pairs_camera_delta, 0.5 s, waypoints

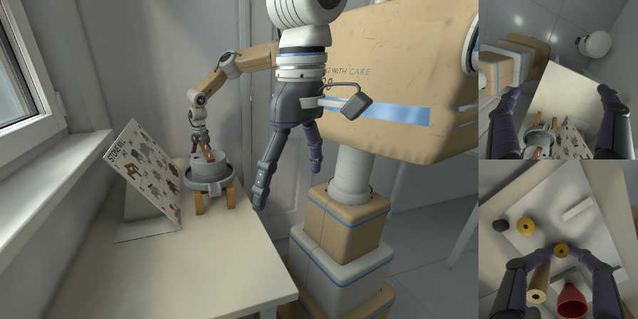R -180 5 1077, 3 91 41, 96 9 -27, 21, tips 0 -14 145, 0 24 147. L 81 33 335, 3 91 42, -74 31 -60, 126, tips 0 73 146, 0 -72 147. Base. Camera 469, -3 -91 -42

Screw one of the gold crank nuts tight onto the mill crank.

R: position x=-1 y=-51 z=-24 rotation rx=+0.0 ry=-1.0 rz=-0.3 grip=-16 thumb thumb_x=+0 thumb_y=+9 thumb_z=-4 index index_x=+0 index_y=-15 index_z=-4 | L: position x=-1 y=+0 z=+0 thumb thumb_x=+0 thumb_y=+1 thumb_z=+0 index index_x=+0 index_y=-1 index_z=+0 | base forward=+0 left=+0 turn_left=+0.0
